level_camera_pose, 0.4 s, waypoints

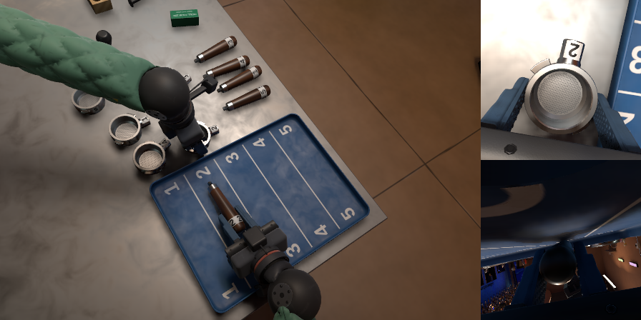R 55 683 188, -48 44 76, -85 0 -53, 29. L -31 685 374, 23 96 14, 49 1 -87, 69. Camera 708, 10 90 42, 99 -11 0
R514671297452544576415500447029 L492671344523596514549501413069

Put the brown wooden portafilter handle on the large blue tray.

R514670297452544576415500447042 L492671344523596514549501413084
